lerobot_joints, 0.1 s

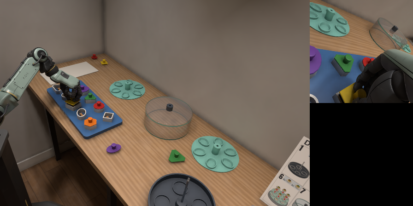R joints 26 -4 117 -36 -99 65, 381 -269 84, 0 0 -100, -18 -98 0, 11, tips 19 41 149, 31 72 149, 8 71 150, -13 52 67. Torso joints 774. Base. Camera -680 -408 812, 78 -23 -58, -21 -97 10
{"j1.pos": 25.6, "j2.pos": -4.5, "j3.pos": 116.7, "j4.pos": -35.9, "j5.pos": -98.8, "j6.pos": 64.7, "grip.pos": 10, "thumb_x.pos": 18.9, "thumb_y.pos": 41.4, "thumb_z.pos": 148.8, "index_x.pos": 30.7, "index_y.pos": 72.0, "index_z.pos": 149.4, "middle_x.pos": 7.8, "middle_y.pos": 71.1, "middle_z.pos": 150.2, "ring_x.pos": -13.3, "ring_y.pos": 51.7, "ring_z.pos": 67.0, "t1.pos": 773.6, "forward.pos": 0.0, "left.pos": 0.0, "turn_left.pos": 0.0}

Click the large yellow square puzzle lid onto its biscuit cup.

{"j1.pos": 25.3, "j2.pos": -4.3, "j3.pos": 116.0, "j4.pos": -36.2, "j5.pos": -99.1, "j6.pos": 66.0, "grip.pos": 0, "thumb_x.pos": 18.6, "thumb_y.pos": 55.4, "thumb_z.pos": 144.7, "index_x.pos": 29.7, "index_y.pos": 66.8, "index_z.pos": 147.9, "middle_x.pos": 7.3, "middle_y.pos": 63.2, "middle_z.pos": 147.2, "ring_x.pos": -13.3, "ring_y.pos": 51.8, "ring_z.pos": 66.9, "t1.pos": 773.6, "forward.pos": 0.2, "left.pos": 0.0, "turn_left.pos": 0.0}
